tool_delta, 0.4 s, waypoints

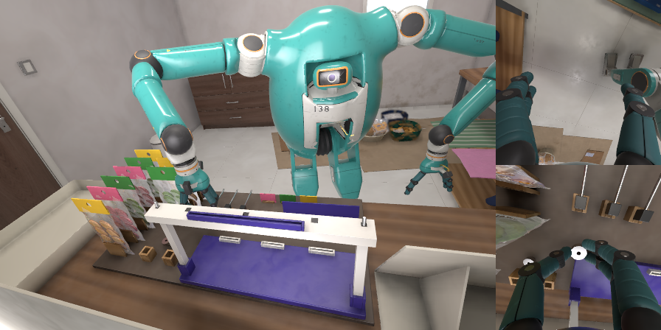R -210 460 535, 0 100 -1, 100 0 -7, 16, tips 0 -18 146, 12 13 146, -12 16 147. L 590 709 785, 0 100 0, -100 0 2, 126, tips 0 75 145, 12 -74 147, -12 -74 147. Base. Camera 1298, -9 52 85, 98 18 0

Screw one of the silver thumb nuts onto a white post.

R431608400501501545485t500507498i500496498m500493497 L500500500 B500500500
